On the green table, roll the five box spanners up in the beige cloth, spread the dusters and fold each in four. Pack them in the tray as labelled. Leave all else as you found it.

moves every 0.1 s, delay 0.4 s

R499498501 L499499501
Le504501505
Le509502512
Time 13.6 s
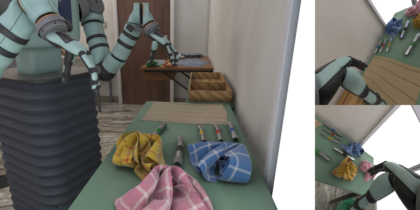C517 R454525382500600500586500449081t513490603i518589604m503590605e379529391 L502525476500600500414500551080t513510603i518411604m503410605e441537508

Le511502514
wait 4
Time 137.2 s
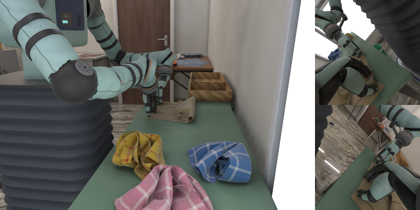C517 R490569462500600502524498597032t513519604i518563605m504563605e455522373 L500569498500600499519501598032t513481604i518437605m504437605e448529561

Rt501518496i500490498m500496499 L499501500t501481496i500511498m500505498
Rt502526493i500486497m500493498 Lt503472492i500516496m500507498
R499501500t503525491i500485496m500492498 Lt503473490i500516495m500509498
Rt502515494m500492498 L499500500t502485494i499513496m500507498
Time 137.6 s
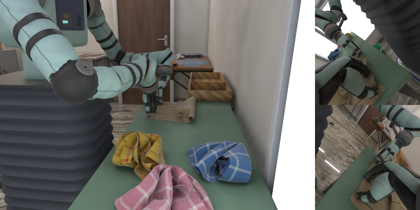C517 R490569462500600501524499597034t513516604i518562605m503562605e455522373 L500569498500600499519501598034t513484604i518437605m504438605e448529562

Rt500502500i500496499m500495499 L499500500t500498500i499505499m500504500
R499500500t499498502i499499500m500499501 L499501500t500503502i500502500m500501501
R499501500t499495503i500500501 Lt500505504i500501501
Rt499494503i500501501 Lt499507503i500499501m500499501
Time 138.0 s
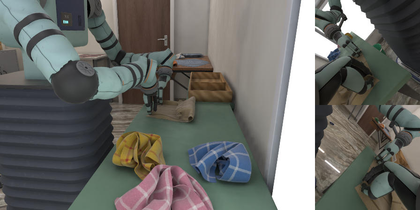C517 R491570462500600502524498597000t514539599i518550603m503554603e454522373 L500570498500600499519501598000t514460598i518449602m504447603e447529561

R500502499t500494503i500502502m500501502 L499502500t499506503
Rt500495502 Lt499505502i500498501m500499501
Ri500503501
Rt500494502i500504501m500503501 Lt500507502i500496502m500498502
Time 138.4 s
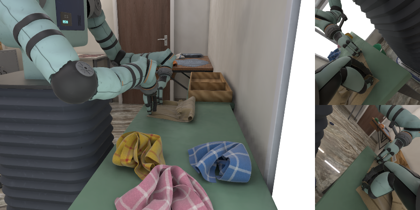C517 R490570462501600502524498597004t513535601i518550603m503552603e454522373 L500570498500600498519502598003t514465601i517450603m504448603e447529561

R499502500t499491502i500506501m500504501 L500502500t500510503i501494502m500496502
Rt499489502i500507501m500505501 Lt499512503i501493502
Rt500489502i500506501 Lt499512502m500495501
Rt500489502i501505501m500504501 Lt499513502i500494501
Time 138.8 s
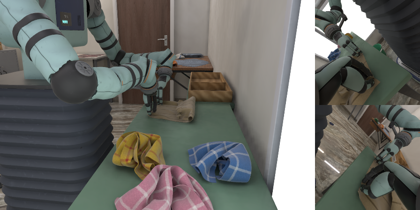C517 R490570462501600502524498597006t513533603i517550604m503552604e454522373 L500570498500600498519502598004t513466602i517450604m503448604e447529561

R500502499t500489502 L499502500t499513502i500494501m500496501
Rt500489502i501503501 Lt500512502
Rt500490501i500502501 Lt500511501
Rt500490501m500501501
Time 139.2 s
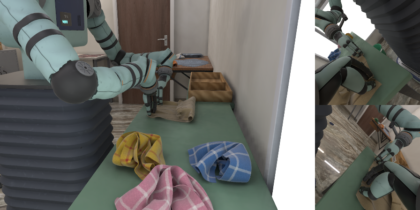C517 R490569462501600502524498597016t513527603i518556605m503556605e455522373 L500569498500600498519502598015t513472603i518446605m504444605e448529561

hold
Rt500491502 Lt500507501
Lt501496499i500503499m500502499
Lt502485497i500510498m500505499
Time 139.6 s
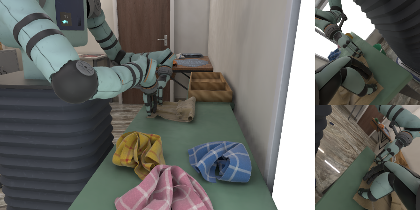C517 R490569462501600502524498597022t513523604i518557605m503557605e455522373 L500569497500600499519501598024t512479604i518442605m504442605e448529561

L500502501t503475492i499516495m500509497
L500500500t503471488i499518493m500510496
Rm501500500 Lt502479490i499514494m500508497
Rt500492501 L499500499i500514494m500506498
hold
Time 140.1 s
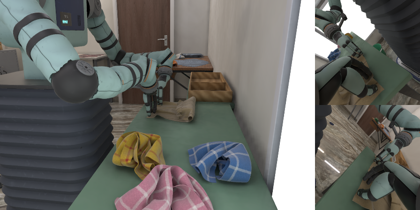C517 R490569463501600502524498597023t513522605i518557606m503557606e455522373 L500570498500600499519501598013t513472603i518448604m504446604e448529561

Ri499500500 Lt503484492m500505499
Rt500493501m499500500 Lt502487495i497512496m500504500
L499501499t502490496i497509497m501503500
Rm499499500 Lt501494498i498507498m501502500
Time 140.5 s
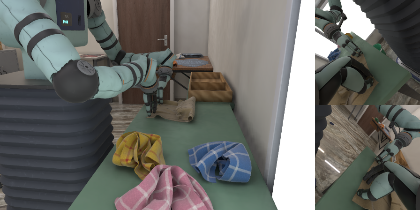C517 R491569463500600501524498597024t513521605i518558606m504557606e455522374 L500570498500600498519502598000t513462600i519452603m503453602e448529561

Rm500499499 Lt502492497i499508497m500503499
Ri501499499
L499501500t503486494i498512495m500504498
Lt504479489i498517492m501507497
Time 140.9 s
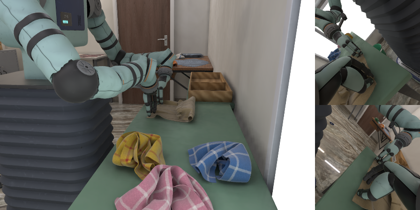C517 R490569463501600501524498597023t512522605i517557606m503557606e455522374 L500570498500600498519502598000t512463601i519454604m504454603e448529561

Lt505478489
Ri500500501
Lt505478488i499518491m500508496
Rt501494500
Lt505478487i499519491
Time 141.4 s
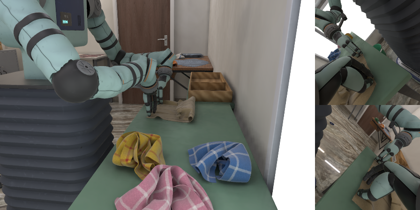C517 R490569463500600501524499597023t512522605i518557605m503556605e455522374 L500570498500600498519502598000t512462601i518454604m504454604e448529561

R499502498 L500501499
R500497498 Lt505477487m501509496
R500493498i500498499m500501500
R500493500500500500500t500499500i500499499 Li499519490
R500496502i500503500m500503501
R500498502i500507501m500505501
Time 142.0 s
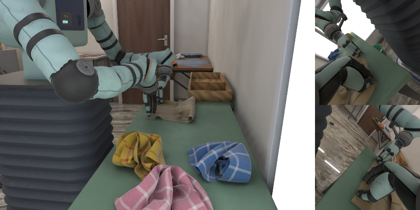C517 R491569462500600501524498597027t513517605i518556606m503556605e455522373 L500570498500600498519502598000t511462601i517454604m503455604e448529561

R500498502
R500498501499500500500t499497500i500507500m500506500
R500498501t499499500i500502500m500502500
R500498502t500495500i500506500m500506500 L499501501500500500500
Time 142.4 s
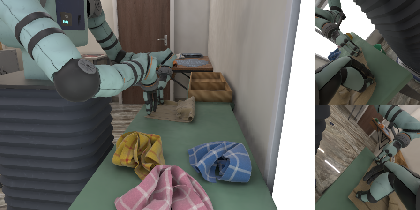C517 R491567463500600501524499597031t513517604i518560606m503560606e456521373 L500570497500600498519502598000t512462602i518454604m503455604e448529561

R500498502t500498500i500502500m500501500
Rt500493500i500506500m500506500
R500499501
R500502501t500496500
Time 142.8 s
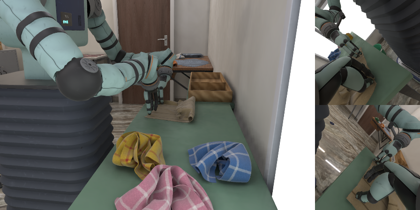C517 R491567464500600500524500597040t513514605i518566606m503566606e457521374 L500570498500600498519502598000t512462602i518454604m503455604e448529561

R499505501
R499506500
R500505500
R499503500
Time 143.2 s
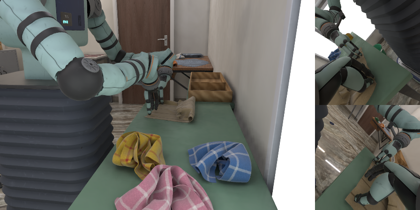C517 R492568464500600500524500597049t513509605i518570606m503570606e457521375 L500570498500600498519502598000t512462602i518454604m503455604e448529561

Rm500501500 L499501500
hold
Ri500501499
hold
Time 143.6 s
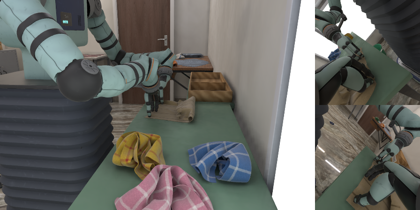C517 R492569464500600501524499597050t512508604i518570606m503570605e456522376 L500570498500600498519502598000t512462602i518454604m503455604e448529561

R500502499
R500501499m500502500
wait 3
Rt500503500i500497500m500498500
Rt500506500i500495500
R499501500t501516499i500490500m500495500
Rt501525496i499485498m500492499
Rt502526494i499484498m500491499
Rt501517496i500488498m500491499
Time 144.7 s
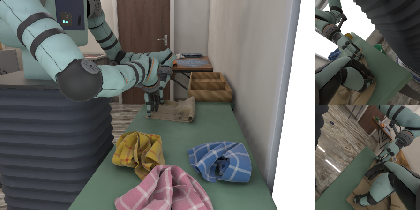C517 R492569464500600500524500597050t513508604i518570605m503571605e456522376 L500570498500600498519502598000t512462602i518454604m503455604e448529561

Rt500503500i500495500
Rt499496502i500500501m500494500
R500501499t499494502i500502501
Rt499494502
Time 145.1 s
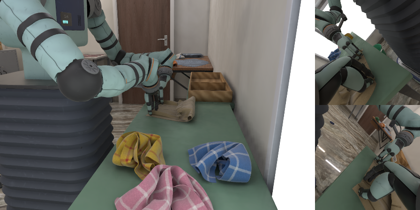C517 R492570464500600500524500597013t514533601i517553603m503564604e456522376 L500570498500600498519502598000t512462602i518454604m503454604e448529561

Rt500495502i500503501m500497501
Rt500496502
Rt500496501i500503501
R499502498t500495501i500504501m500500501
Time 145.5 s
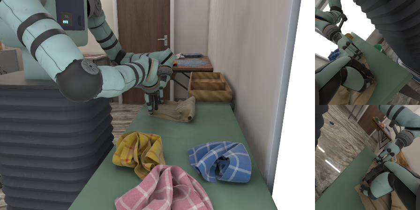C517 R492570465500600501524499597013t513529602i517551604m503559604e456522376 L500570498500600498519502598000t512462602i518454604m503454604e448529561

Rt500491501i501507501m500503500
Rt500489501i501509501m500504500
Rt500490501i500508500m500504500
R500502499t500490501i500508500m500503500
Rt500491501
R499501499t500491501i500505501
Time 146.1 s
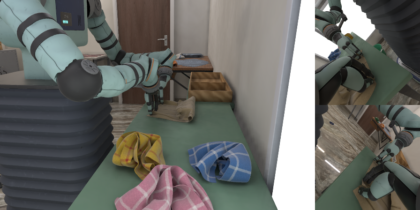C517 R492569465500600501524499597022t513524604i518556605m503560605e456522376 L500570498500600498519502598000t512463602i518454604m503454604e448529561

Rt500497501i500500501m500498501
R499502499t500505500i500497500m500499500
Rt501516497i500491498m500496499
Rt502525493i500485497m500493498
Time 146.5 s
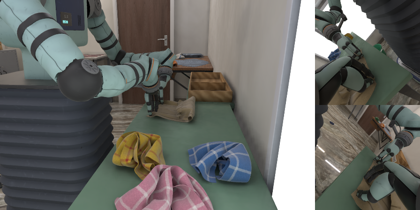C517 R492569465500600501524499597034t513518604i518564605m503564605e457522376 L500570498500600498519502598000t512462602i518454604m503455604e448529561

R500501500t503526491i500484496m500491498
Rt502518493i500488496m500491498
R500501499t500505499i500496499m500494499
Rt500498502i499498500m500498501
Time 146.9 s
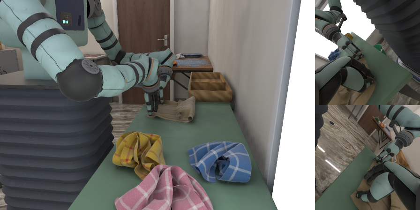C517 R492570465500600500524500597016t513529602i518556604m503560604e456522376 L500570498500600498519502598000t512463602i518455604m503455604e448529561

R499501500t499496503i499500501
Rt499494503i500500501
Ri500501501
Rt500495502i500502501m500502501
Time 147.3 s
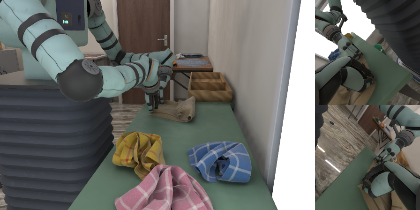C517 R492570465500600501524499597000t514539599i518551603m503553603e456522376 L500570498500600498519502598000t512463602i518454604m503455604e448529561

Rt500492502i500505501m500503501
Rt499489503i500506502m500504502
Rt499489502
Rt499489502i501505502
R500502499t500489501i501505501m500503501
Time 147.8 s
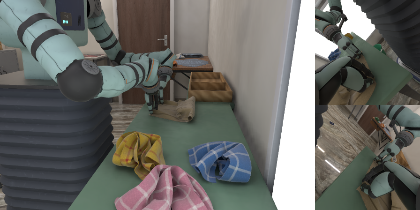C517 R492570465500600501524499597005t513534602i517550603m503552604e456522376 L500570498500600498519502598000t512463602i518454604m503455604e448529561

Rt500490501i501505501
R499502499t500492501i500505501m500503501
hold
Ri500504501
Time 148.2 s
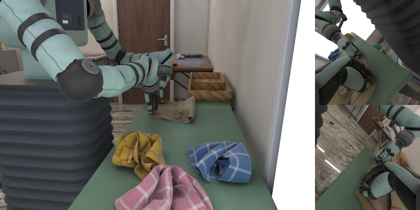C517 R492569465500600501524499597015t512526604i518553605m503554605e457522376 L500570498500600498519502598000t512463602i518454604m503455604e448529561

Rt500499500i500501500m500501500
Rt501507499i500496499m500498499
Rt502518495i499489497m500494498
R499501499t503528490i499482494m500490497
Rt503527488i499483493m500490497
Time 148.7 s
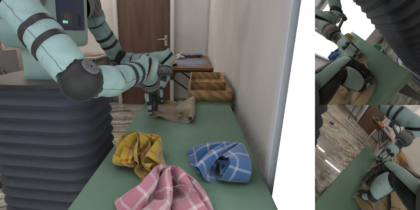C517 R492569465500600501524499597023t512521604i518556605m503556605e457522376 L500570498500600498519502598000t512463602i518455604m503455604e448529561

Ri500486494m501492497
Rt503518491i500485493
R500500500t503516493i499485494
Rt502512495i498487495m500496499
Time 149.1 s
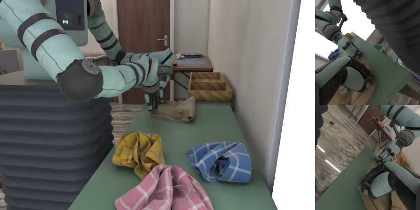C517 R492570465500600501524499597000t513537600i517548603m503547603e456522376 L500570498500600498519502598000t512463602i518455604m503454604e448529561

R499501499t503514494i500485494m500495499
Rt503515493i500484493m500494498
R499501499t503517491i498483492m500493497
R499500499t503519490i497483492m500492497
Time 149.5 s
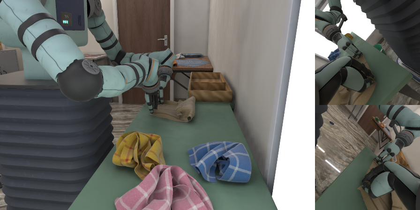C517 R492570465500600501524499597000t512539600i516548604m504547603e457522376 L500570498500600498519502598000t512463602i518455604m503454604e448529561

Rt504519489i499482491
Rt505520489
Ri500481491m501492497
hold
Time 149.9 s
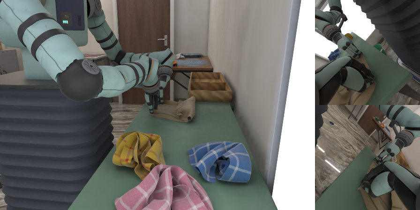C517 R492570465500600501524499597000t512539601i517546604m503546603e456522376 L500570498500600498519502598000t512463602i518455604m503454604e448529561

Rt505521488m500491496
Ri499481490
R499497499 L498497500502500500500
R499493498499500501500t505522488 L497493500
R496493498 L496493500
R492494497i498480490m502491496 L493494499501500500500
R490495496 L491495498
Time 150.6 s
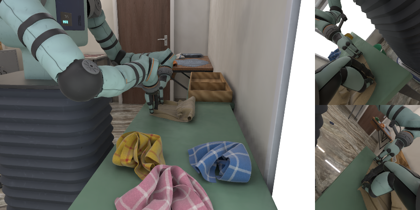C517 R492569465500600501524499597000t512539601i518546604m502545604e457522376 L500569498500600499519501598000t512463602i518454604m503454604e448528562

R490496496 L490496497
R490497496t504522487 L489497498
R488497497m500490495 L487497498500499500500
R487498497 L486498498
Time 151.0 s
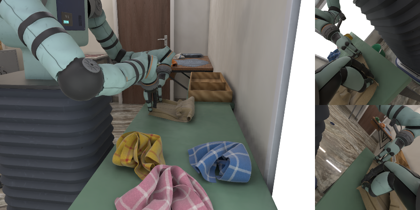C517 R489567464499600500524500597000t512539601i518546605m504545604e456521374 L497567497500600500519500598000t512462602i518454604m503454604e447528563

R487498497t504523487 L486498499500499500500
R487498497 L486498499
R488497497 L487497499500499500500
R495492497500500502500 L494492499501498502500e499500501
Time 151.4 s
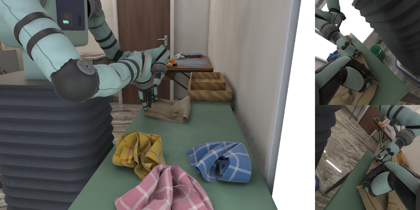C517 R485566463500600500524500597000t512539601i518546605m504545604e454522372 L492566496500600500518500598000t512462602i518454604m503454604e444528564

R503486497501500503500 L502486498501497504500
R507483497501500504500i498479489 L505483498501497504500
R509483497500500505500 L506483498501497505500
R514483496501500507500 L511483498501498506500
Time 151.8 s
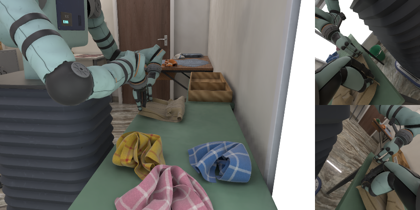C517 R481565462499600500524500597000t512539602i518546605m504546605e453522370 L488565496499600501516500599000t512462602i518454604m503454604e441528566

R518483496501500508500 L518483498501499508500
R521484496501500509500 L521483497501500509500
R522484496502501509500 L522484496502500509500
R522487496502501509500 L523487496502500509500
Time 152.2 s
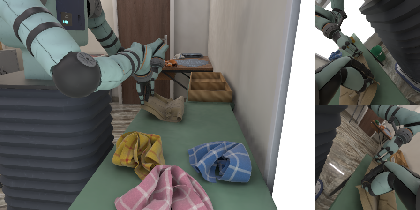C517 R485558461490600501524501597000t513539602i518546605m504546605e459516369 L491558495491600502512499599000t512462602i518454604m503454604e449524567

R523491495501500509500 L523491497501500509500
R524492495501500508500 L523493497501499509500
R523493496502500508500 L522493496502499508500e524492483
R514495497501500505500 L514494497501500505500
